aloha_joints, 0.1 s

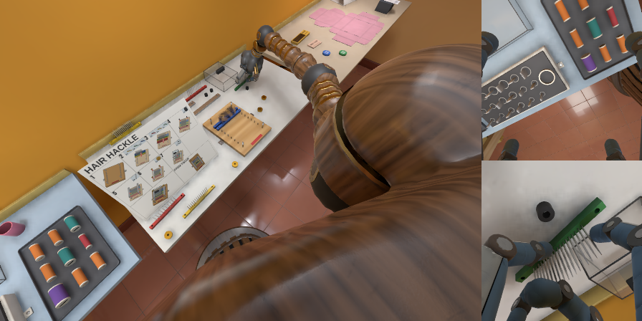R joints 52 68 -74 45 76 -64 -32, 884 -601 51, 38 14 -91, 86 31 41, 0, tips 0 -30 178, 59 0 181, 0 -26 114, -58 0 181. L joints 104 91 -77 118 97 -101 135, 413 621 336, 0 0 -100, 50 -87 0, 195, tips 0 110 179, 110 0 179, 0 -110 179, -110 0 179. Torso joints 340. Base. Camera 89 -36 766, 40 -27 -88, -56 -83 0
[1.823, 1.583, -1.335, 2.066, 1.697, -1.767, 2.351, 1.00, 0.000, 0.110, 0.179, 0.110, 0.000, 0.179, 0.000, -0.110, 0.179, -0.110, 0.000, 0.179, 0.900, 1.193, -1.298, 0.790, 1.332, -1.121, -0.552, 0.00, 0.000, -0.030, 0.178, 0.059, 0.000, 0.181, 0.000, -0.026, 0.114, -0.058, 0.000, 0.181, 0.340, 0.000, 0.000, 0.000]

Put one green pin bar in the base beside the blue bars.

[1.823, 1.583, -1.335, 2.066, 1.697, -1.767, 2.351, 1.00, 0.000, 0.110, 0.179, 0.110, 0.000, 0.179, 0.000, -0.110, 0.179, -0.110, 0.000, 0.179, 0.902, 1.195, -1.297, 0.796, 1.330, -1.126, -0.547, 0.00, 0.000, -0.030, 0.178, 0.048, 0.000, 0.180, 0.000, -0.026, 0.113, -0.048, 0.000, 0.180, 0.340, 0.000, 0.000, 0.000]
